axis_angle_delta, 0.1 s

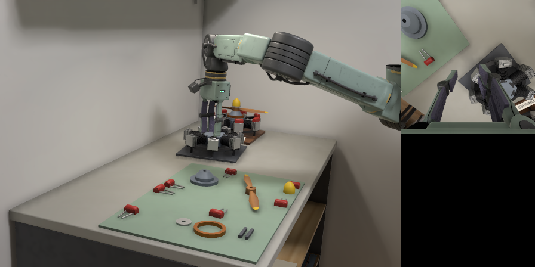R 757 -41 109, 1 0 -100, 80 -60 1, 45. Base. Camera 260 1296 442, 36 -90 -24, -92 -38 5

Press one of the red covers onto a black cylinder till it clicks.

position: -5.0 4.2 -0.8; rotation: -0.02 0.02 1.00 18.4
base: 0.0 0.0 0.0
